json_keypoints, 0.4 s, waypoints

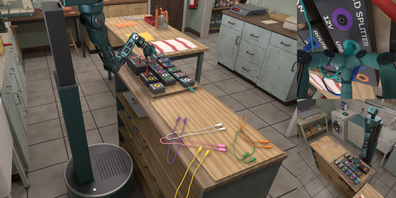R 534 173 972, 45 13 -88, -64 74 -22, 0, tips 0 -10 137, 5 3 135, -9 5 137. Base. Camera -180 -1329 1717, 34 77 -54, 92 -40 1
{"arm": {"points": [480.3, 157.6, 1077.8, 541.0, 165.9, 974.0, 527.9, 180.9, 969.6], "thumb": [0.0, -9.8, 136.8], "index": [4.6, 2.7, 135.3], "middle": [-9.0, 5.2, 137.2]}, "base": [0.0, 0.0, 0.000]}

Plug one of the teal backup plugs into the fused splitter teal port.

{"arm": {"points": [481.2, 158.5, 1075.6, 544.5, 161.5, 972.4, 523.1, 185.8, 965.3], "thumb": [0.0, 9.3, 120.1], "index": [-16.3, -9.3, 112.2], "middle": [15.1, -8.8, 111.4]}}
